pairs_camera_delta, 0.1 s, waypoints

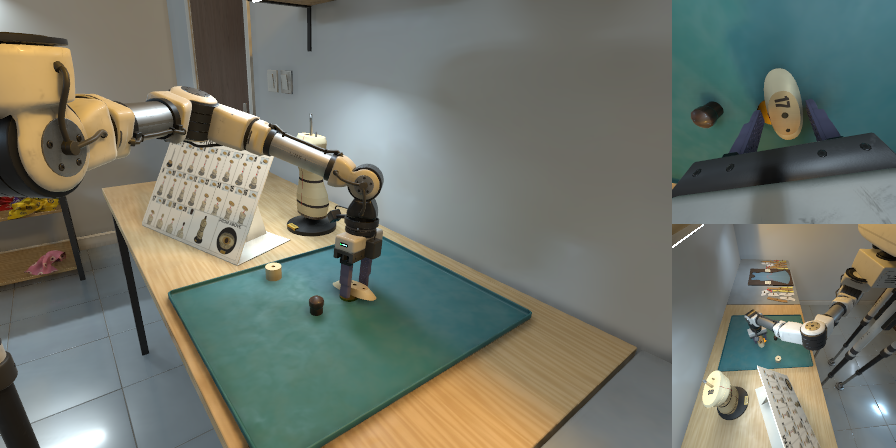R 40 131 817, -8 95 29, 59 -19 78, 59. Base. Camera 447, 2 -93 -37

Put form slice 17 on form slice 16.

position x=+0 y=+0 z=+0 rotation rx=-0.1 ry=+0.0 rz=+0.0 grip=-4 | base forward=+0 left=+0 turn_left=+0.0
